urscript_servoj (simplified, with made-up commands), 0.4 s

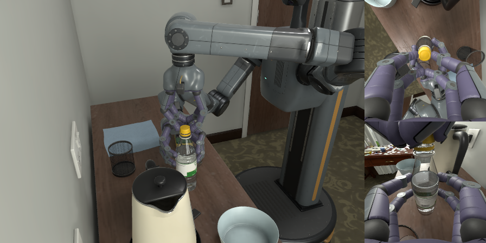R joints 39 -3 -41 96 64 -60 59, 626 316 116, 9 95 -29, 100 -10 0, 53, tips 22 -36 175, 22 36 175, -22 38 176, -22 -38 176. L joints -42 129 51 83 -63 95 -2, 618 297 222, 0 1 -100, 91 -41 0, 25, tips 22 20 176, 22 -24 176, -22 -7 171, -22 7 171. Torso joints 459. Camera 831 1007 640, -24 -84 -49, -96 29 -3
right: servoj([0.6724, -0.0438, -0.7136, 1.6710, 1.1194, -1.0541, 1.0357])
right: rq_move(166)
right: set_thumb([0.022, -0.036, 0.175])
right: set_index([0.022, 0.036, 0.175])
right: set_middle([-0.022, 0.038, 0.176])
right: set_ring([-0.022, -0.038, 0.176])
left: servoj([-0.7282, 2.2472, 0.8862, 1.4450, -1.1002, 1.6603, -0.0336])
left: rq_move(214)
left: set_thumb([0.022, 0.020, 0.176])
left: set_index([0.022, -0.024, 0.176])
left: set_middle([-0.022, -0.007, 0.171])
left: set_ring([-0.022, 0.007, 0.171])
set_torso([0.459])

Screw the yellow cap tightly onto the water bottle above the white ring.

right: servoj([0.6704, -0.0431, -0.7114, 1.6704, 1.1233, -1.0528, 1.0309])
right: rq_move(192)
right: set_thumb([0.022, -0.021, 0.171])
right: set_index([0.022, 0.013, 0.169])
right: set_middle([-0.022, 0.013, 0.169])
right: set_ring([-0.022, -0.013, 0.170])
left: servoj([-0.7516, 2.1836, 0.9429, 1.4817, -1.1462, 1.6894, -0.7062])
left: rq_move(239)
left: set_thumb([0.022, -0.003, 0.166])
left: set_index([0.022, 0.011, 0.160])
left: set_middle([-0.022, 0.010, 0.162])
left: set_ring([-0.022, -0.010, 0.162])
